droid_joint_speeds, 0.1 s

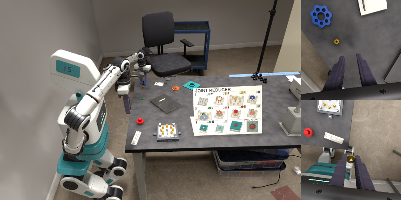R joints 157 22 -111 76 148 -113 54, 340 -130 317, 0 1 -100, 0 -100 -1, 20. L joints 129 83 -103 90 95 -115 76, 367 532 79, 1 -1 -100, 93 -36 1, 30. Torso joints 210. Base. Camera 522 -1004 990, -6 82 -57, 100 3 -6

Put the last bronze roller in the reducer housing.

[0.00, 0.00, -0.01, 0.04, 0.00, 0.03, 0.01, 1.00, 0.70, 0.16, -0.83, -0.26, -0.19, 0.06, -0.17, 0.77, 0.010, 0.000, 0.000, 0.00]
